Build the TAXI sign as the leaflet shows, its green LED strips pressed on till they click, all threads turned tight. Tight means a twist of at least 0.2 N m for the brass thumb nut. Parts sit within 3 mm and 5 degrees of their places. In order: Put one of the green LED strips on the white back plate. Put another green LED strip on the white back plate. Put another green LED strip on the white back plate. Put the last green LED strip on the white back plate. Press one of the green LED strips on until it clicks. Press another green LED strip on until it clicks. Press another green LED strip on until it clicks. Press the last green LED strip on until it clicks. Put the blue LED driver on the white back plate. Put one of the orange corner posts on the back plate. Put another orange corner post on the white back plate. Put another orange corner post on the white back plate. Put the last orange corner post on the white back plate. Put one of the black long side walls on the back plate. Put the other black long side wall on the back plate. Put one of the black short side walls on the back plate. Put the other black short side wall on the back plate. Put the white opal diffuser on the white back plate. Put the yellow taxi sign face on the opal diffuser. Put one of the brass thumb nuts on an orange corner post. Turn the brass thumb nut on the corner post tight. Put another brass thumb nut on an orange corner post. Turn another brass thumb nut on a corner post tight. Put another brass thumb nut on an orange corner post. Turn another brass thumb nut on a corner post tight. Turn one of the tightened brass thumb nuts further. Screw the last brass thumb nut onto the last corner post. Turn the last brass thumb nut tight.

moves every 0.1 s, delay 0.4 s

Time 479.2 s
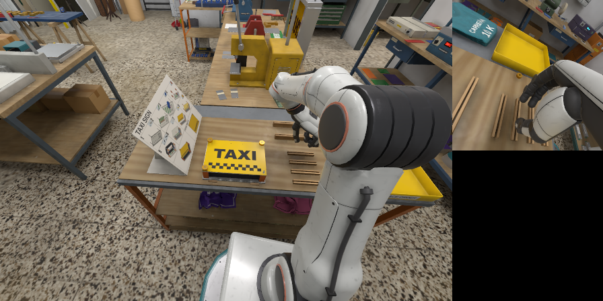C550 R586643380507600502596494471034t521539676i534594678m509595678r486557594l470555584e544538290 E511551

R521499495501482500500
R520499495501483500500
R520499495501482499500
R520499495501482499500
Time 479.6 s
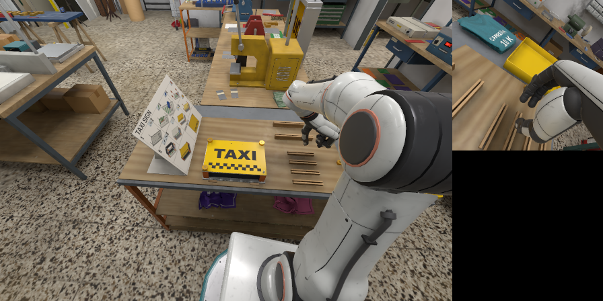C550 R595644378506600504600494499034t521539676i534594678m509595678r486557594l470555584e546535281 E511551

R520500495501483499500
R520500495501483499500
R520500495500482500500
R519499496500482500500
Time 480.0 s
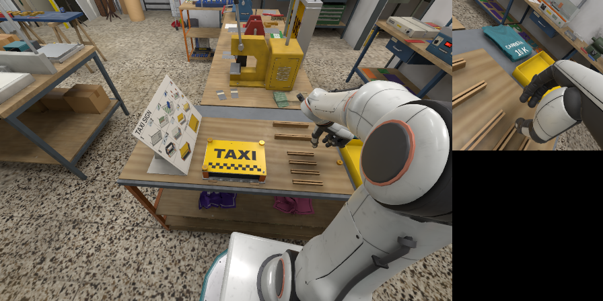C550 R603644377504600505596495526034t521539676i534594678m509595678r486557594l470555584e547532273 E511551

R519499496501483499500
R518499496501484499500
R516499496501486500500
R514499497501489500500
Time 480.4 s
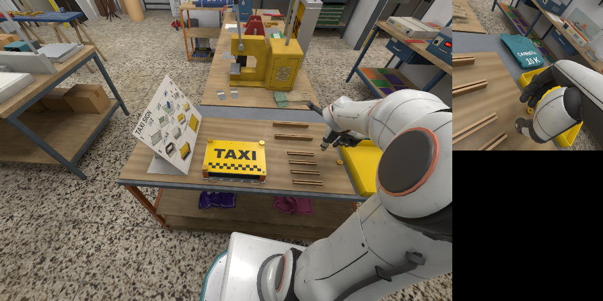C550 R612645375502600505585495552034t521539676i534594678m509595678r486557594l470555584e549531268 E511551

R512499497501491500500
R511499497500491500500
R511500497500491499500
R511500497501491499500
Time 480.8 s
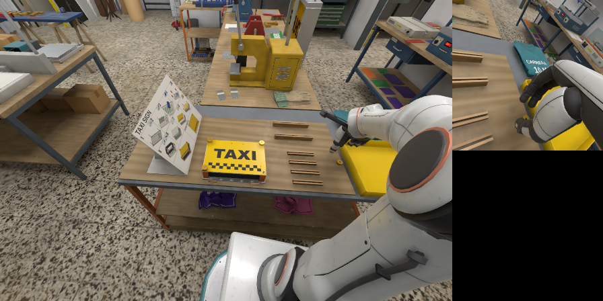C550 R619645374501600506571495570034t521539676i534594678m509595678r486557594l470555584e551531266 E511551

R510500497500491500500
R511500497500490500500
R512503497500489500500
R513504497500488500500
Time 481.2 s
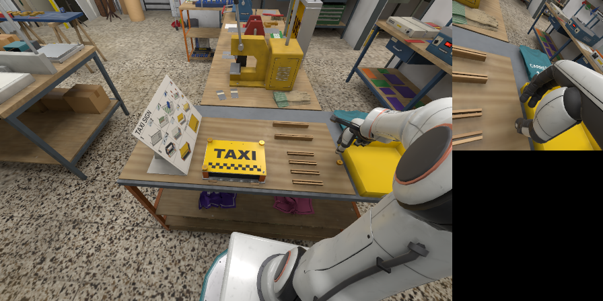C550 R623645373501600506561495579034t521539676i534594678m509595678r486557594l470555584e553532267 E511551

R514509497501486500500
R514517497501485500500
R513525497501486500500
R508530498500488499500
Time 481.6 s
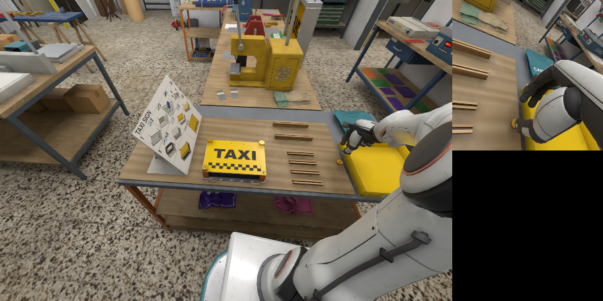C550 R629646372499600506547495588034t521539676i534594678m509595678r486557594l470555584e557533269 E511551

R504531499500492499500
R501527499500495500500
R500519498501497500500
R499507499
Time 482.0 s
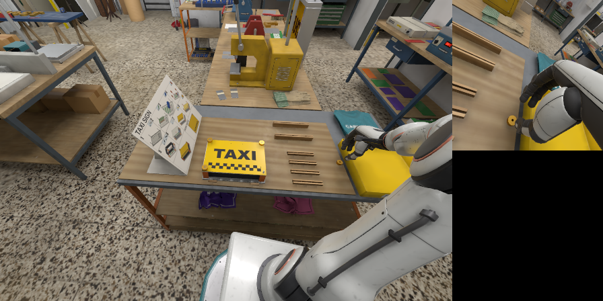C550 R634655372498600507527494596034t521539676i534594678m509595678r486557594l470555584e566536275 E511551

hold
hold
hold
hold
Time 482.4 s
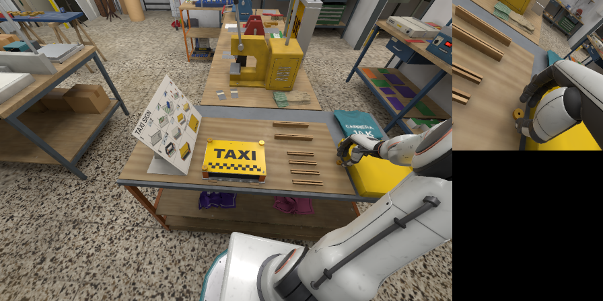C550 R635665371497600507520494598034t521539676i534594678m509595678r486557594l470555584e573540279 E511551

hold
R498499500
hold
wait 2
R500506499
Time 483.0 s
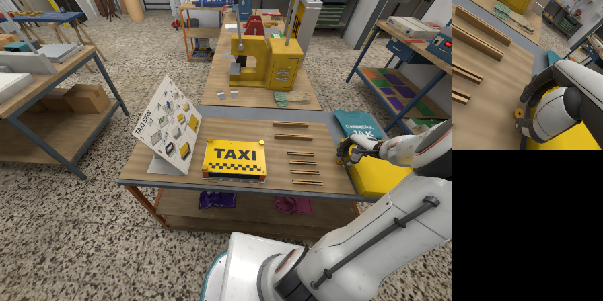C550 R635665372497600507520494598034t521539676i534594678m509595678r486557594l470555584e573540280 E511551

R500513499
R499514498
R499509499
R500504499
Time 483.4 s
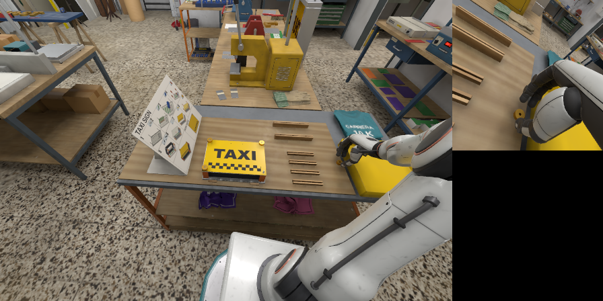C550 R634665372498600507520494598034t521539676i534594678m509595678r486557594l470555584e573540280 E511551

hold
hold
R499502500
Rt499500501
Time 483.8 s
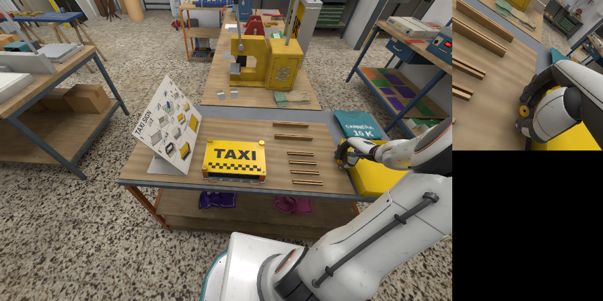C550 R634670372497600507520494598034t521539676i534594678m509595678r486557594l470555584e575541281 E511551

R499501500499500500500
R500500500498500500500t500502500i500497500m500498500
Rt500505500i500495500m500496500
Ri500495500m500496500
Rt500505500i500495500m500496500
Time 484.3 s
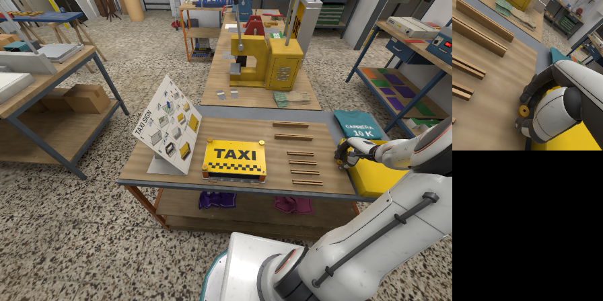C550 R634670372497600507520494598034t522539676i534594678m509595678r486557594l470555584e575541282 E511551

Rt500507499i500495500m500496500
Ri500495500m500496500
Rt499506500i500494500m500496501
Rt500501500i499500500m500496501
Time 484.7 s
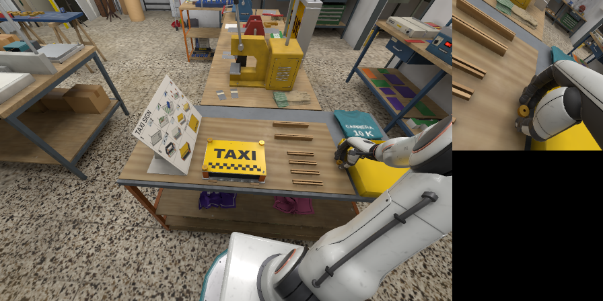C550 R634670371497600504520496598028t522541677i534589678m509591678r486557594l470555584e575541282 E511551

Rm500495500
Ri500501499m500494499
Rt500509498i500494499m500498499r500500499
Rt500515496i499492498m500496497r500500496l501501497
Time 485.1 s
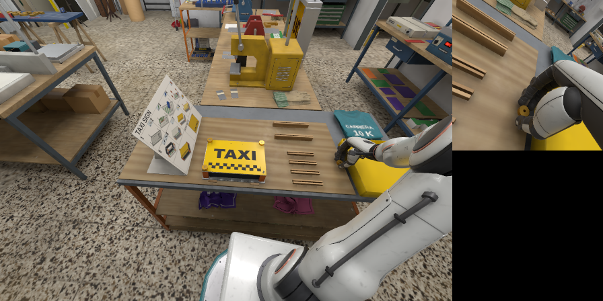C550 R634670372497600504520496598020t522544677i534585679m509586678r486557594l470555584e575541282 E511551

Rt501520495i499491498m500494497l501501496
Rm500493497r500500496l501501496
Rt502517495r499500496l501501496
Rr499500496
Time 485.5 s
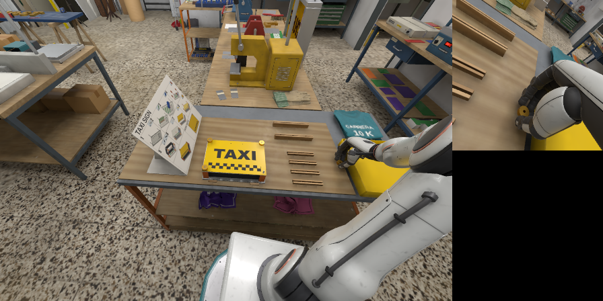C550 R634670372497600505520496598019t522544677i534584678m509583679r486557594l470555584e575541282 E511551

Rr500501496l500501497
R499498500r500501496l500501497
R499487500
R498474500i498491497r500501496l500501497
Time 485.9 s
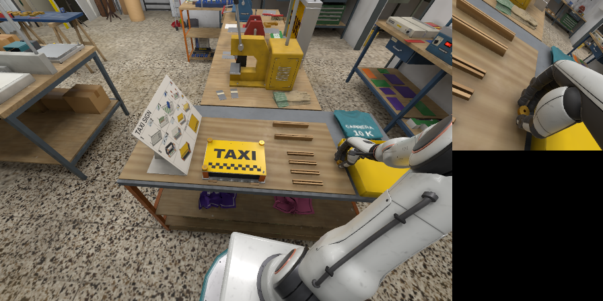C550 R634670372497600505520496598016t521546677i535583678m509583678r486557588l470557579e575541282 E511551

R493461498500502500500
R484457495500505500500
R471464492500508500500r499502498l500501499
R462476491499511500500
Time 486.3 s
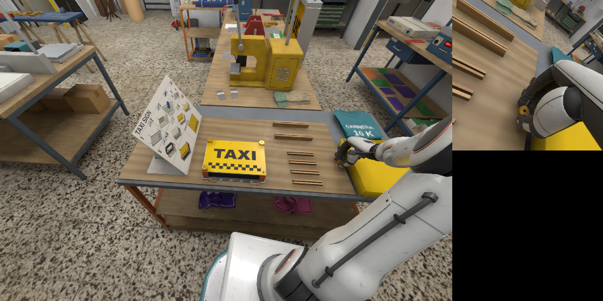C550 R634668372497600505521496598016t521546677i535583679m509583678r486558583l470558575e574541281 E511551

R461486491499512500500
R466493492500511500500
R469497492499509501500
R472498493499508501500
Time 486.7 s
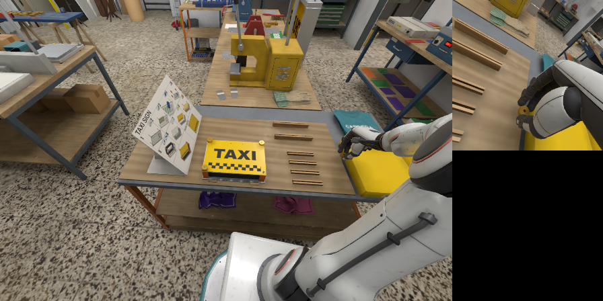C550 R628652370498600505528495596016t521546677i535583678m509583678r486559580l469559573e562534272 E511551

R476498494499507501500
R478498494499507501500
R479497495500507500500
R479498495500507500500
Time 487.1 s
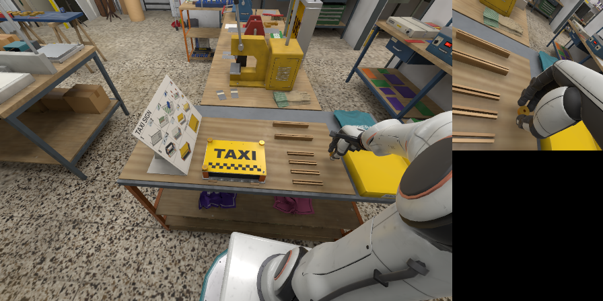C550 R613648366499600505544496590016t521546677i535583678m509583678r486560580l469560573e550531262 E511551

R479498495499506501500
R478497495499506501500
R477498494500507500500
R478498495500507500500
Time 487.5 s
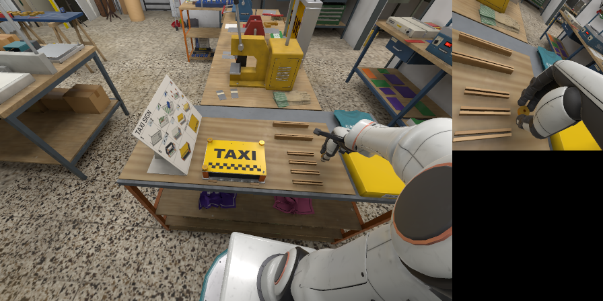C550 R603648364500600505553496585016t521546677i535583678m509583678r486560580l469560573e544530255 E511551

R473498493499509501500t503516496i497490497r500501500
R465497492499512501500
R459496490500513500500
R454495489500514500500
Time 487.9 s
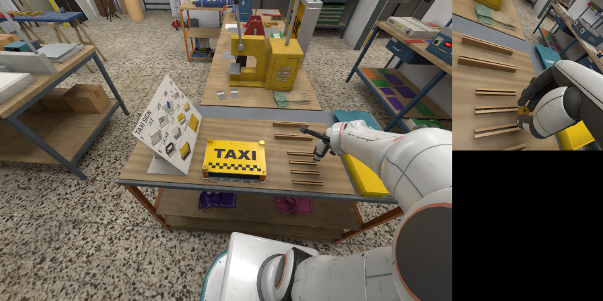C550 R593647361500600505562496579016t521546677i535583678m509583678r486560580l469560573e540530248 E511551

R451496488499515501500
R451497489498515501500
R450497489498516502500
R451497489498515502500
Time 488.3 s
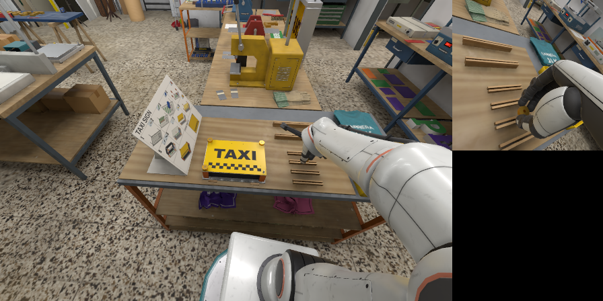C550 R579645358502600505574495567016t522546677i534583679m509583678r486561580l469560573e540531241 E511551

R454499488498514502500
R458503489498513502500
R467509492498510502500
R480514495498506502500
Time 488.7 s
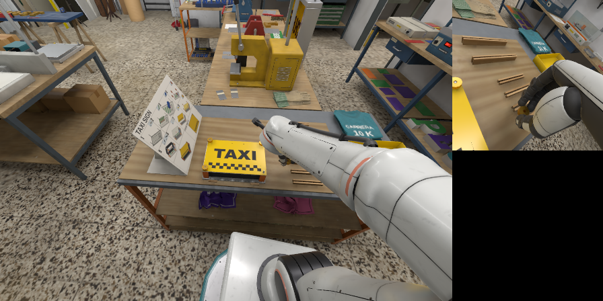C550 R558643353504600506588494548016t522546677i533583679m509583678r486561580l469560573e545531240 E511551

R490515497498503502500
R496509498498501502500
hold
hold
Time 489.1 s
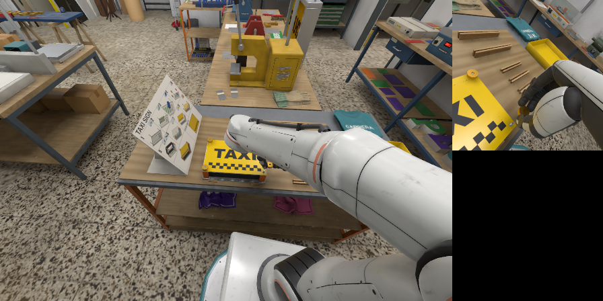C550 R541643349506600505595493530016t522546677i533583679m509583678r486561580l469560573e545530249 E511551

hold
hold
hold
R502500500
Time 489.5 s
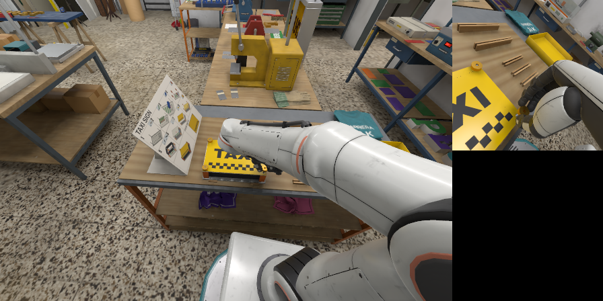C550 R538647348504600504596495527016t522546677i533583679m509583678r486561580l469560573e543530253 E511551

Rm500494497
hold
hold
R501504500501500500500
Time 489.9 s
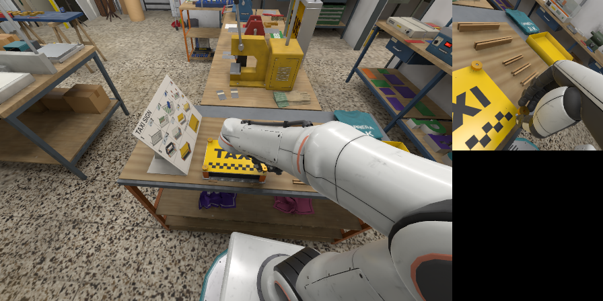C550 R538647348504600503596495527016t522546677i533583679m509583678r486561580l469560573e543530253 E511551

R501509500502500501500
R501511499
R501510499
R501506499
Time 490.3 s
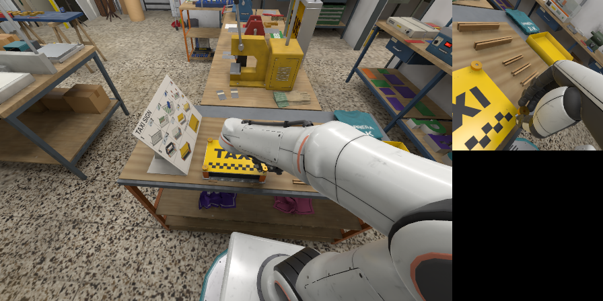C550 R538648348504600503596495527016t522546677i533583679m509583678r486561580l469560573e543530253 E511551

hold
Rt501517495m499495498
hold
Rt501513497i499492497m500496499
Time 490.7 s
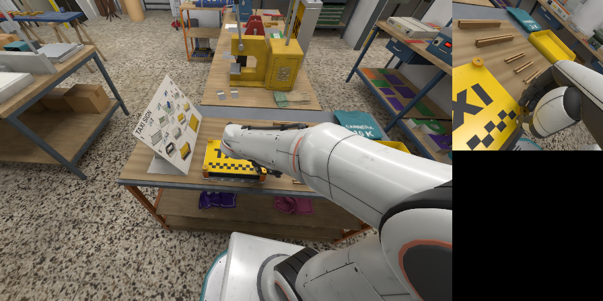C550 R538652348503600505596496527016t522546677i533583679m509583678r486561580l469560573e542530254 E511551

Rt501504499i500497499m500499499
R501500499t500499500i500501500m501500500
Rt500499500i499502500m500501500
Rt500498500i499502500m500502500
Rt500498500i500502500m500503500
R502499500t500495500i500507500m500506500r500499502l500499502
R505498502500500498500t500494500i500509500m500509500r500498506l500500504
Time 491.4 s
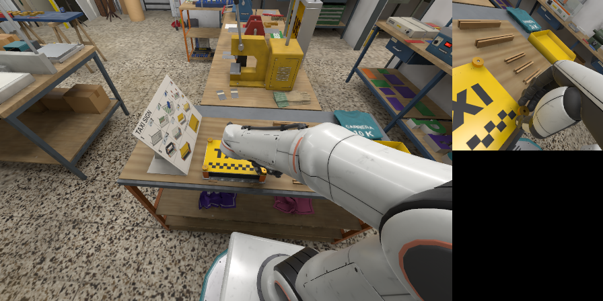C550 R538652348503600505596496527019t522544677i534584679m509584678r486561580l469560573e542530254 E511551

R508497504500500497500t500497499r500498505l500498505
R508498508i500502499r500498509l501497508
R508499511t500503499l502497505
R510500512t501507499r500499506l501498504
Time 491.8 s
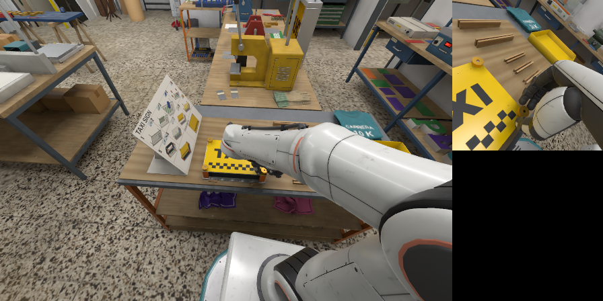C550 R539652348503600505596495527028t522540677i533590679m509589678r486560581l468559574e542530254 E511551

R512500509t501510498l501500502
R514500503t500513498r500500502l500500502
R515500498t497514498
R514500492t494512498
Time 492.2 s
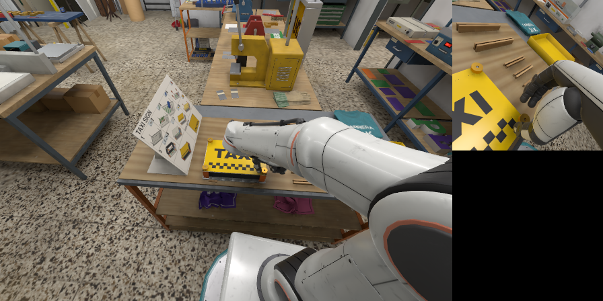C550 R542652352505600504596494527043t521530678i533594678m509594678r486557591l470556582e541530257 E511551

R511500488t493508498l501500501
R506500485t490504499
R500500485t493498500
R495500488t496496501
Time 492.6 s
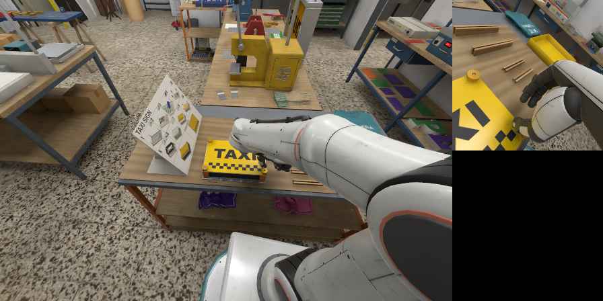C550 R546652354505600505596494527034t528539677i533594678m509594678r486557593l469556584e541530257 E511551

R492500491t499494501
R489499496t501492502
R487499501t502491502
R488500506t504490502
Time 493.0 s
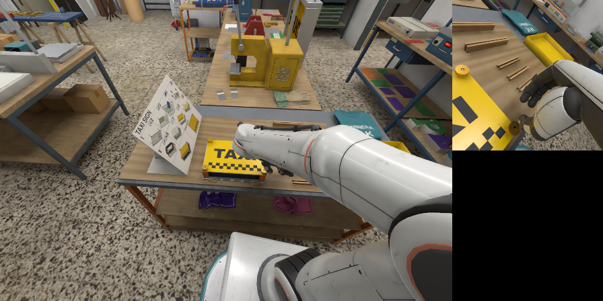C550 R548652348506600505596493527025t518547675i533594678m509594678r486557594l470556585e543530252 E511551

R490500511t507490502
R495500514t510495502
R501500515t511500501
R507500513t509505500
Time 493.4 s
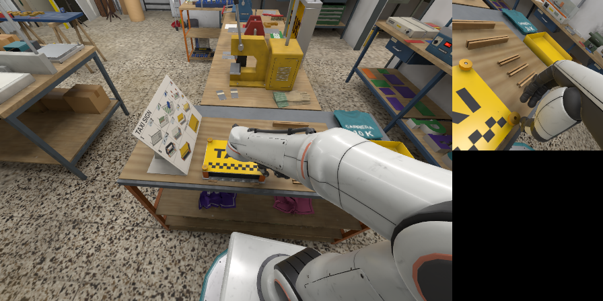C550 R544652347506600505596493527030t513543675i533594678m509594678r486557594l470556585e543530252 E511551

R511499510t506509499
R513499505t502511498
R515500499t499512498
R513500494t496510498
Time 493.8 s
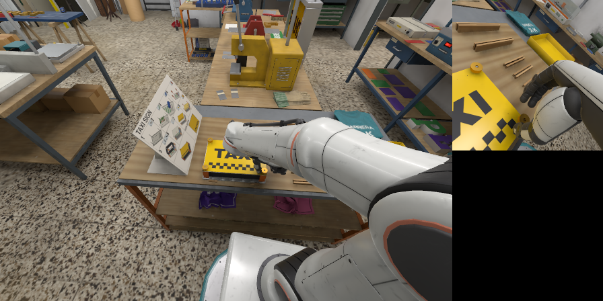C550 R542652352506600504596493527044t522529678i533594678m509594678r486557594l470556585e541530257 E511551

R511500489t493508499
R506499486t490504499
R501499485t489500500
R496500487t492495501
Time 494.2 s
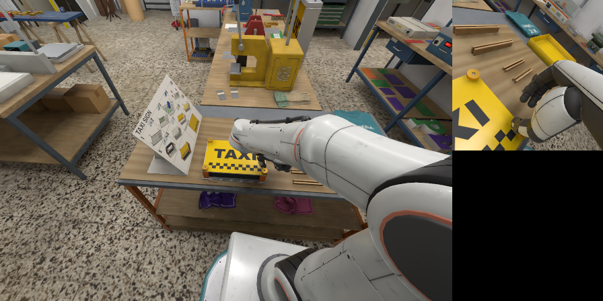C550 R547652353505600505596494527034t530539677i533594678m509595678r486557594l470556585e541530257 E511551

R492501490t494492501
R488500494t496489502
R486500500t499488502
R488500506t502487503
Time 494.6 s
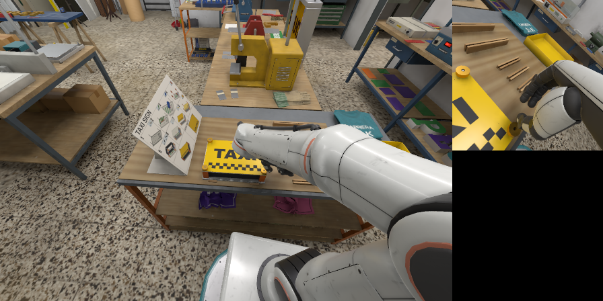C550 R548652349506600505596493527024t522549674i533594678m509595678r486557594l470556585e543530253 E511551

R491500511t505489502
R496500514t509494502
R501500514t510500501
R506500512t509505500
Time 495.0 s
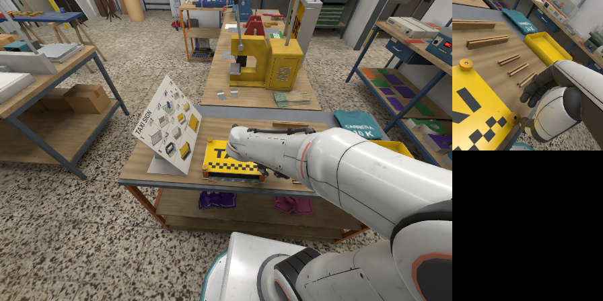C550 R543652347506600505596493527031t513541675i533594678m509594678r486557594l470556585e543530252 E511551

R510499510t506509499
R513499505t503512498
R515500500t500513498
R514500494t497512498
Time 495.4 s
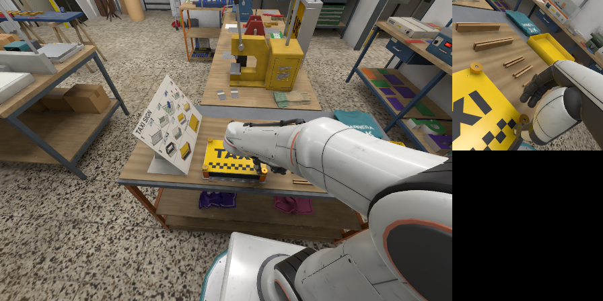C550 R542652352506600504596493527045t520528678i533594678m509594678r486557594l470556585e541530257 E511551

R511499489t495508499
R507500486t490508499
R502500484t487502499
R496500486t490497500
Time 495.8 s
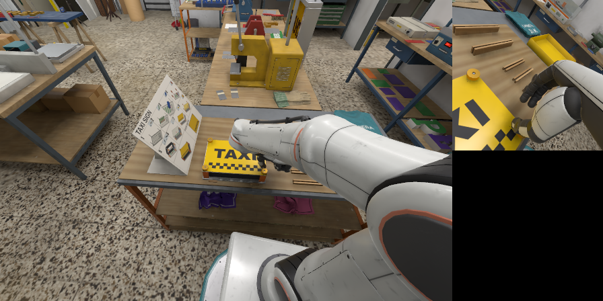C550 R546652353505600505596494527037t529536677i533594678m509595678r486557594l470556585e541530257 E511551

R491500490t493493501
R488500495t496490502
R487500500t499489502
R488500506t502488502
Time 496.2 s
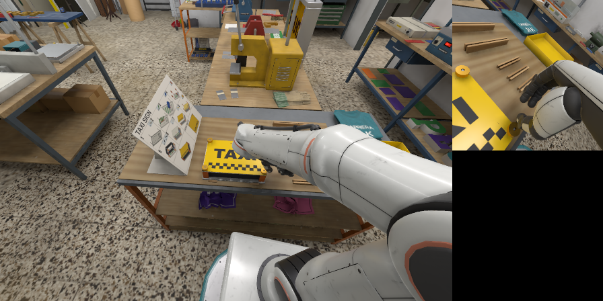C550 R548652348506600505596493527024t522549674i533594678m509595678r486557594l470556585e542530253 E511551

R490500510t505489502
R495500508t508493502
R499500504t510499501
Rt508503501
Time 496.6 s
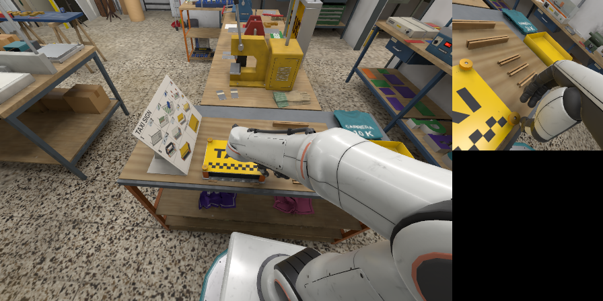C550 R543652347506600505596493527030t513543675i533594678m509594678r486557594l470556585e543530252 E511551

Rt505505500
R502499501t504507499
R502499506t503508499
R504500511t502510499
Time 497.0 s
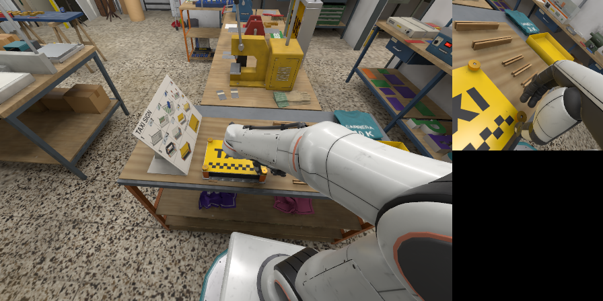C550 R541652349506600505596493527042t520531677i533594678m509595678r486557594l470556585e542530255 E511551

R508500512t502511498
R511499509t501513498
R514499503t498513497
R515500498t496511498
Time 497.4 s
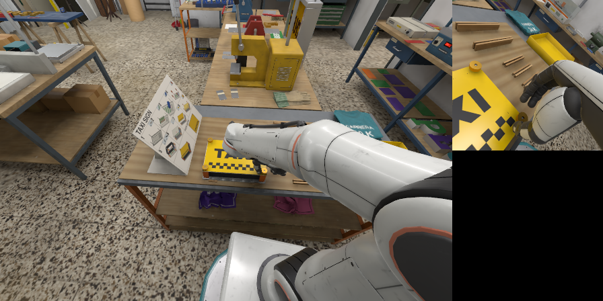C550 R541652351506600505596493527042t523531678i533594678m509594678r486557594l470556585e541530256 E511551

R513500493t494506498
R511500489t492503499
R506500486t492499500
R501500486t497495501
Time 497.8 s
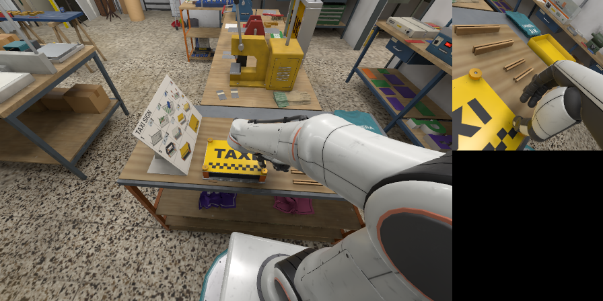C550 R545652354505600505596494527031t528542676i533594678m509595678r486557594l470556585e541530258 E511551

R495499489t499493502
R491500491t500491502
R488500496t501489502
R486500501t502488503
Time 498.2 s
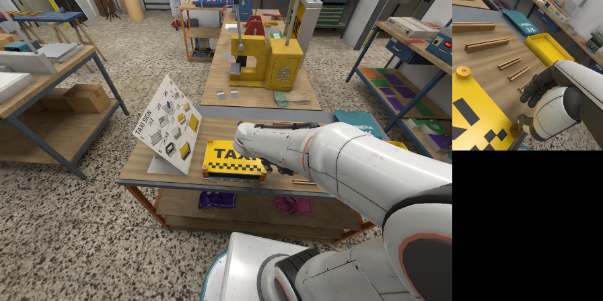C550 R549652350505600505596493527026t521547675i533594678m509595678r486557594l470556585e542530254 E511551

R487500506t504487503
R490500511t507489502
R495500515t509495501
R501500515t508501500
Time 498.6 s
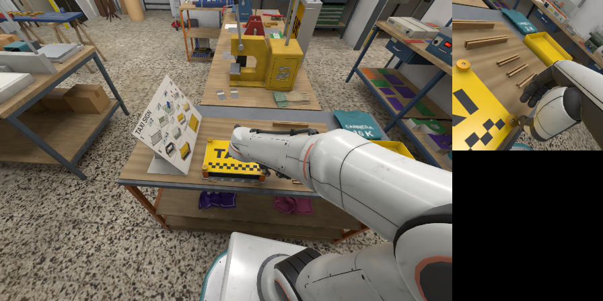C550 R545652346506600505596493527028t517545675i533594678m509595678r486557594l470556585e543530252 E511551

R507500512t505505500
R511499508t502507499
R513499503t500510499
R514500499t498510498
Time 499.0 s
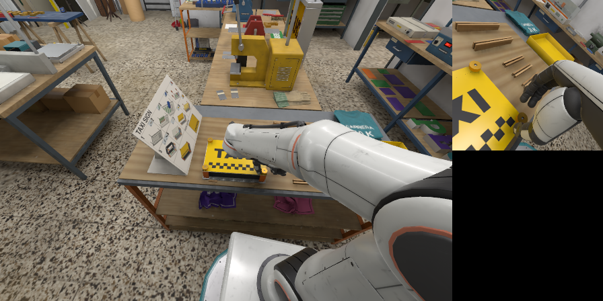C550 R542652351506600505596493527044t522529678i533594678m509595678r486557594l470556585e541530256 E511551

R513500494t495511498
R512500488t493508498
R511500482t489506499
R508499479t488501500
